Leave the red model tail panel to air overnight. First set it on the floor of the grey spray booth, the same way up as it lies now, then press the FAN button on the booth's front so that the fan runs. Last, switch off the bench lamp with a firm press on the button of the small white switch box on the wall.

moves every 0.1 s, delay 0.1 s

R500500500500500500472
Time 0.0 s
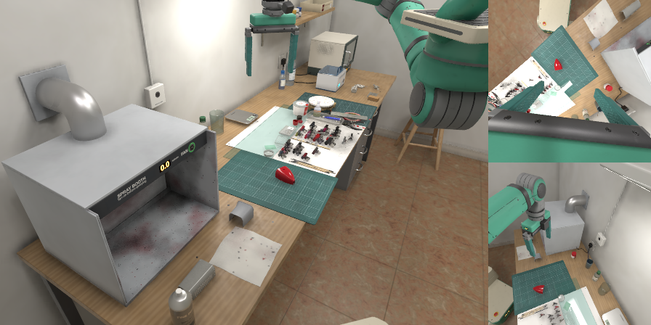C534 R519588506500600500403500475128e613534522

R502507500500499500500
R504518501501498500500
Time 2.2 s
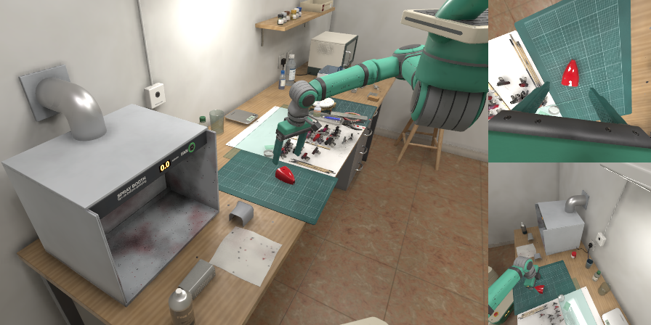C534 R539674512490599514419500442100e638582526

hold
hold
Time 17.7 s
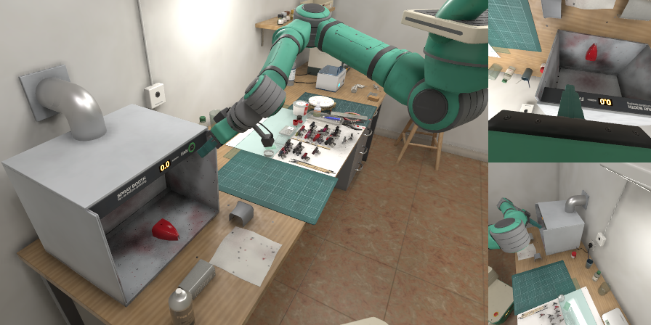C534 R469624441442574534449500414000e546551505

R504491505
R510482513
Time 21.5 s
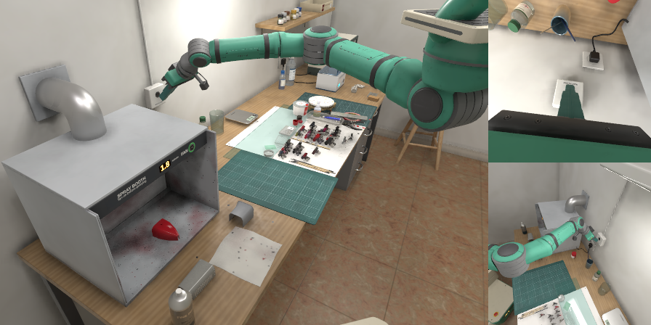C534 R418626544439571536449500414000e558567515

hold
R497500501
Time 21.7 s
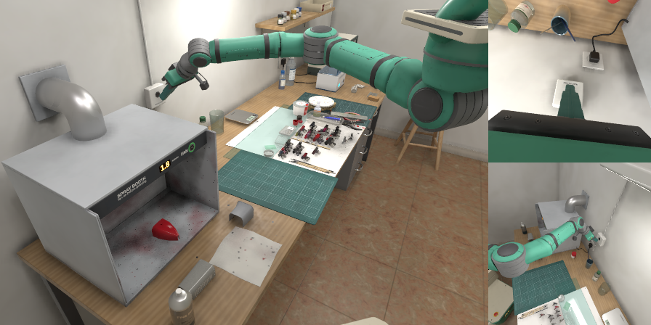C534 R418626544439571536449500414000e558567515

R496500503
R496500504
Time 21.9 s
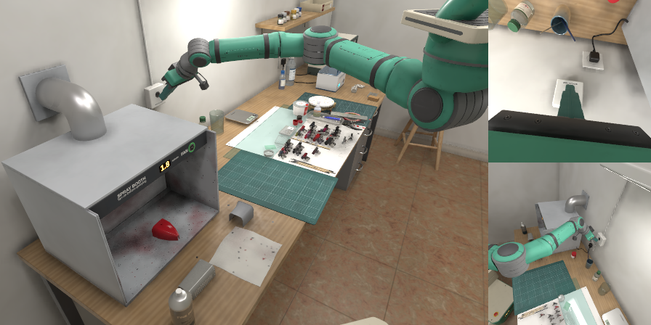C534 R417626544439571536449500414000e556568514

R496499504
R496500503
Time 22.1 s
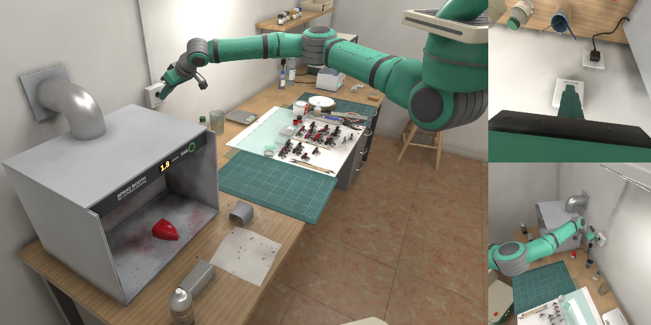C534 R416626545439571536449500414000e556568514

R496500504
R495500503
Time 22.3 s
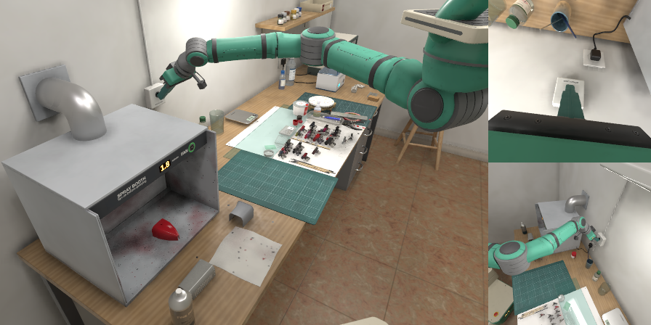C534 R415626546439571536449500414000e555568513

R494499503
R500500500500500500500
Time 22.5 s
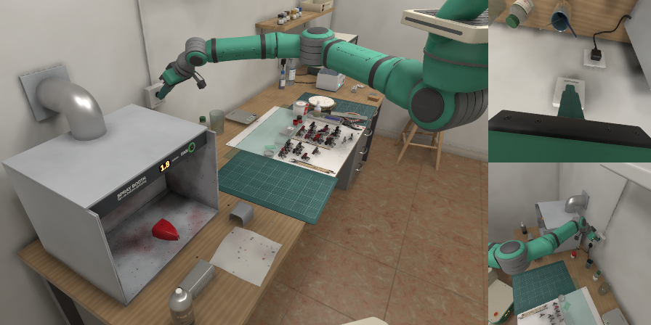C534 R415626546440571536449500414000e554568513

hold
hold
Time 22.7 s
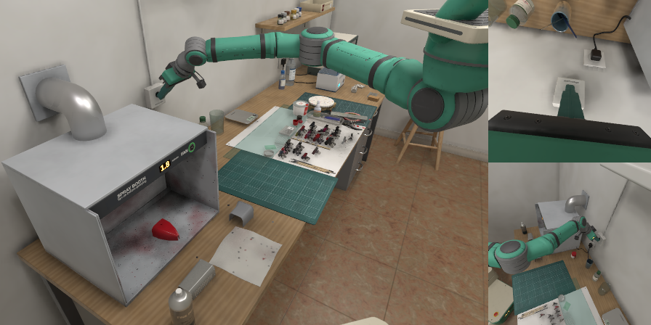C534 R415626546440571536449500414000e555568513

hold
hold
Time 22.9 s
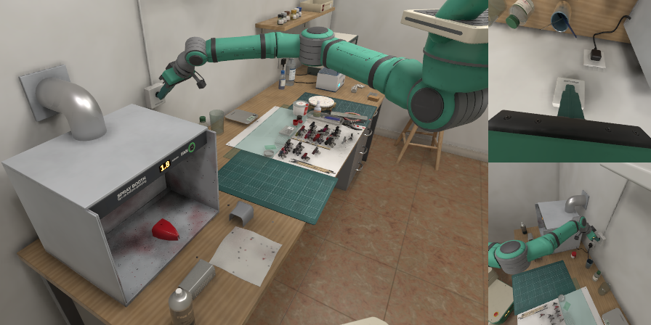C534 R415626546440571536449500414000e554568513

hold
R500500500500500501500
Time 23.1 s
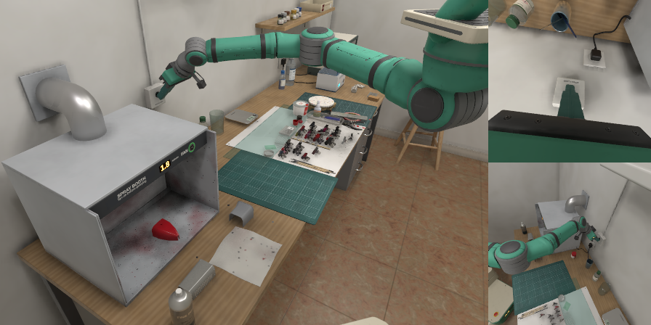C534 R415626546440571536449500414000e555568513

R503499498
R508499496
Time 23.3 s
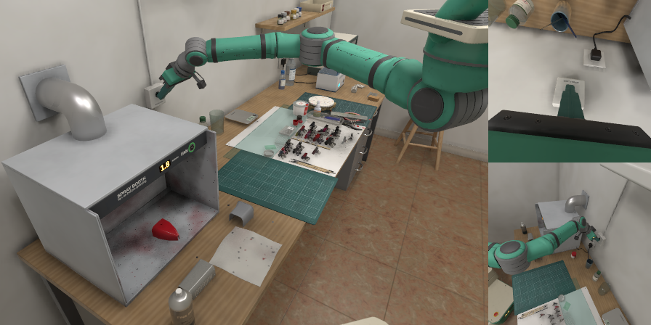C534 R415626546439571536449500414000e556568514

R511500494
R511501493
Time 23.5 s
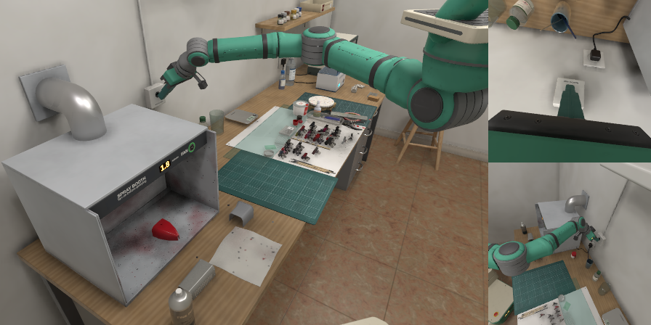C534 R417626545439571536449500414000e558567515

R507500496
hold
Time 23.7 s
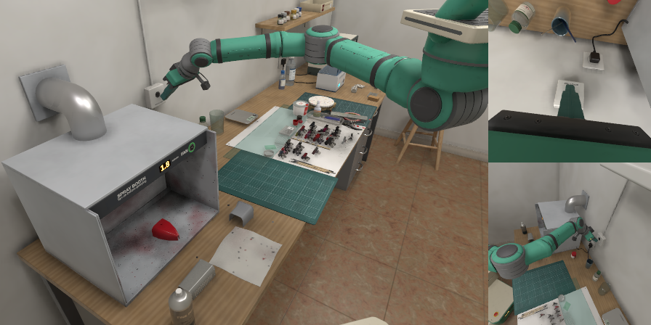C534 R420626544439571536449500414000e560567516

R500500499
hold
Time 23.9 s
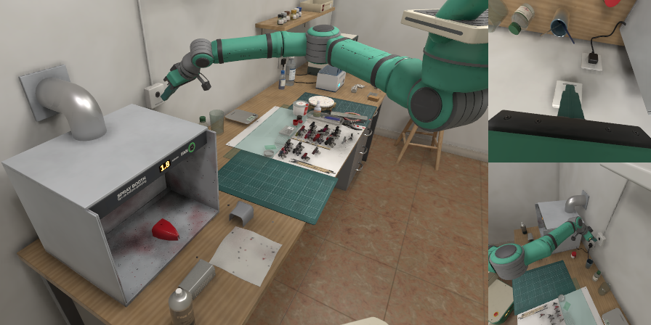C534 R419626543439571536449500414000e559567516

hold
R511497498500500500540
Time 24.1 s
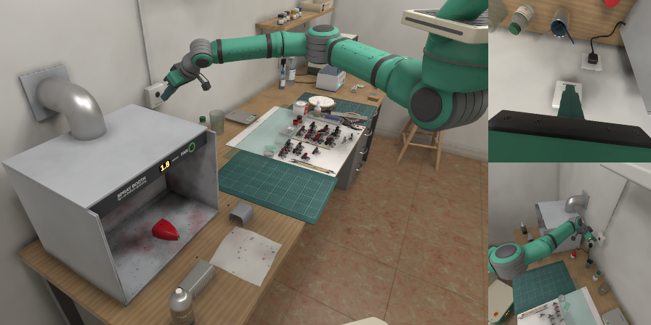C534 R419626543439571536449500414000e559567516

R522494492500500500540
R531491486500500500540
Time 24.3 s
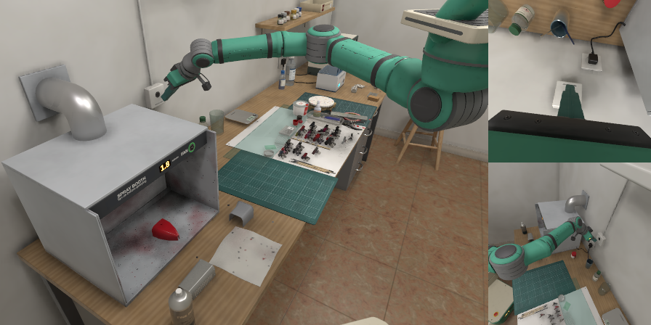C534 R423625542439571536449500414019e564565518

R534490481500499500540
R534491483500500500540
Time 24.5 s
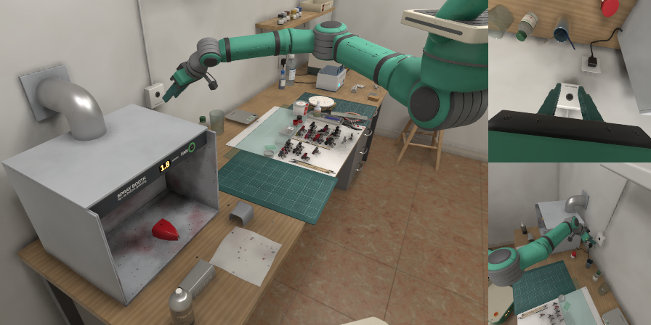C534 R430623538439570536449500414058e571562521

R528492485500500500540
R521494488499500499540
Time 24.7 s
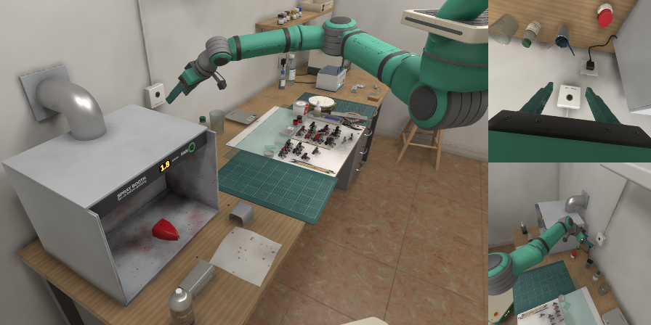C534 R437621535439570537449500414098e577560523

R516495493499500499516
R508498496
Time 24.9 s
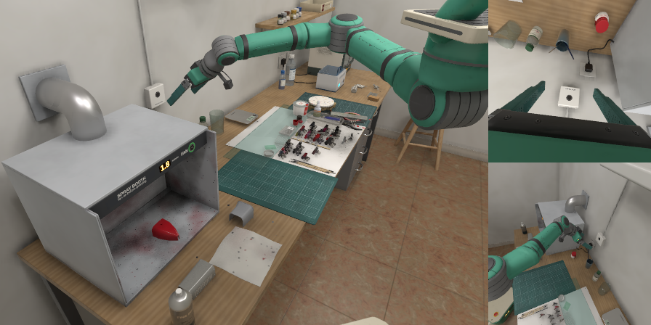C534 R441620533439571536449500414128e580559524

R503499499
hold
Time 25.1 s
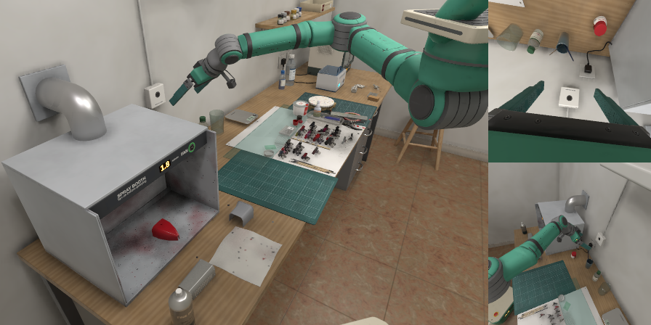C534 R442620532439571536449500414128e580559524

hold
hold
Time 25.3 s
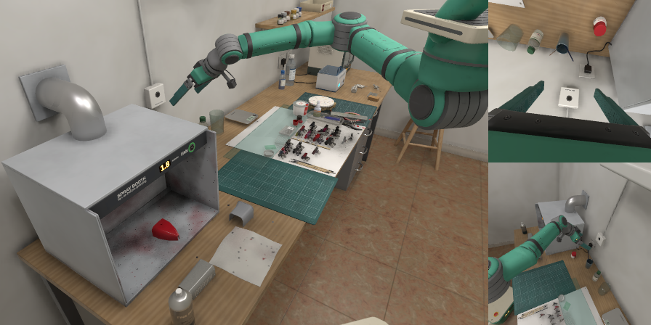C534 R442620532439571536449500414128e580559524

hold
hold
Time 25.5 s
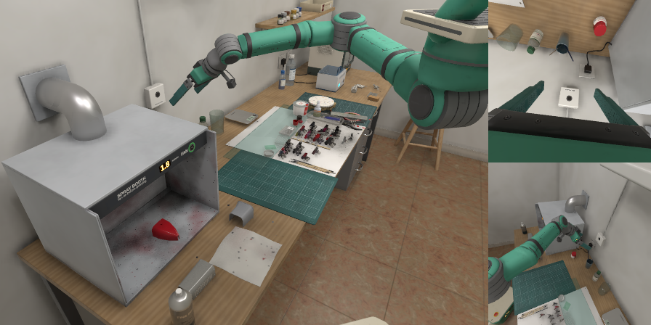C534 R442620532439571536449500414128e581559524

R500500500
R499500499
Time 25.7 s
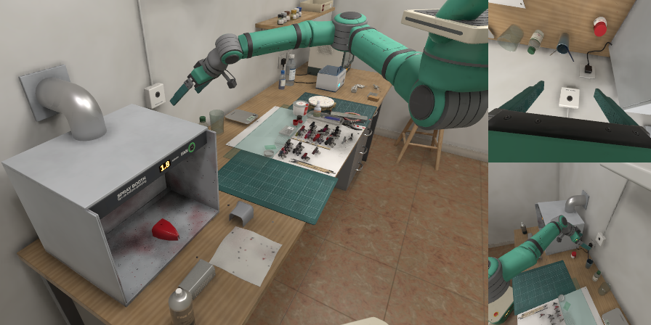C534 R443620532439571536449500414128e581559524

hold
hold
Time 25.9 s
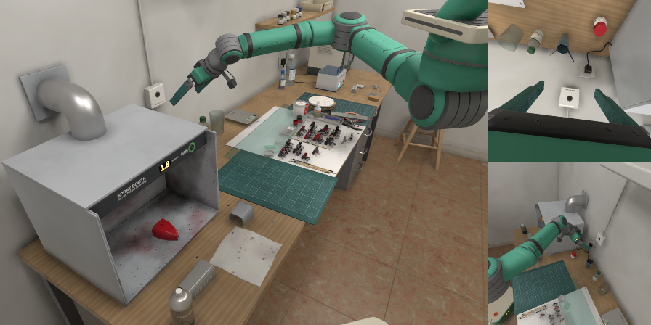C534 R442620532439571536449500414128e580559524

hold
hold
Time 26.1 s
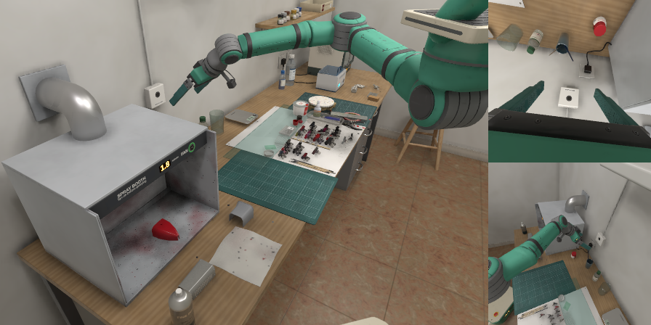C534 R442620532439571536449500414128e580559524

hold
R500500500
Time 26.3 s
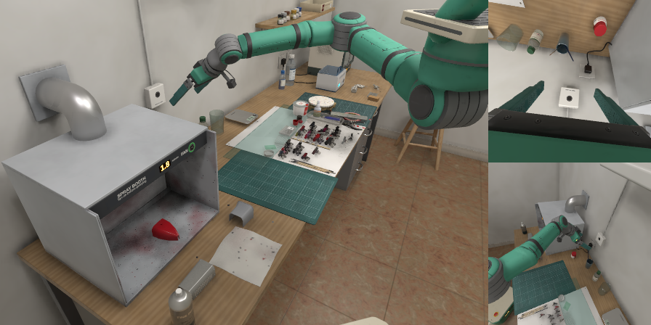C534 R442620531439571536449500414128e580559524

R501500502
R501500502
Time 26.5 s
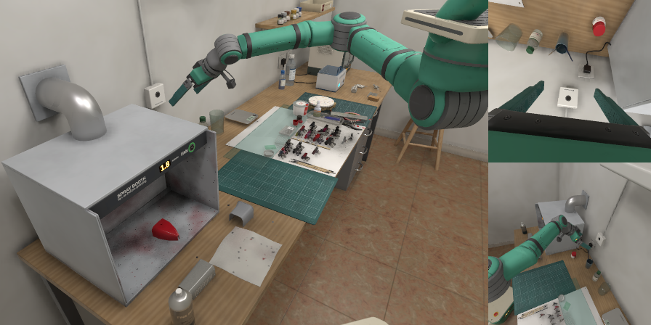C534 R442620531439571536449500414128e580559524

R501500502
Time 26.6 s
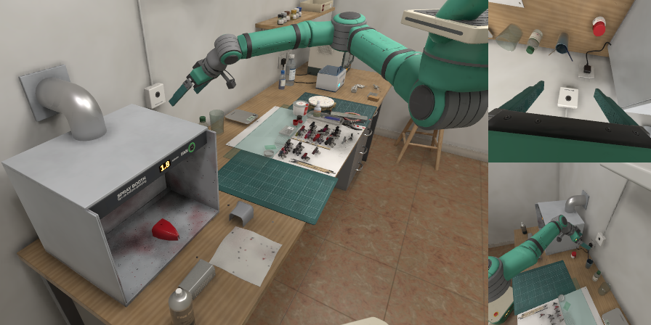C534 R442620532439571536449500414128e580559524

done
